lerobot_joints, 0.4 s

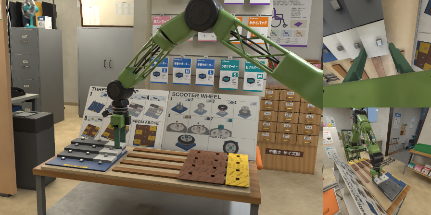R joints 11 54 82 0 44 -11, 982 -172 53, 0 0 -100, 1 -100 0, 60. Torso joints 586. Base. Camera 491 1097 478, 23 -95 -19, -97 -24 3
{"j1.pos": 10.6, "j2.pos": 54.0, "j3.pos": 82.1, "j4.pos": 0.0, "j5.pos": 43.9, "j6.pos": -11.2, "grip.pos": 58, "t1.pos": 585.9, "forward.pos": 0.0, "left.pos": 0.0, "turn_left.pos": 0.0}

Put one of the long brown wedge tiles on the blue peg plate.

{"j1.pos": 10.6, "j2.pos": 52.9, "j3.pos": 82.0, "j4.pos": 0.0, "j5.pos": 45.0, "j6.pos": -11.2, "grip.pos": 58, "t1.pos": 586.0, "forward.pos": 0.0, "left.pos": 0.0, "turn_left.pos": 0.0}
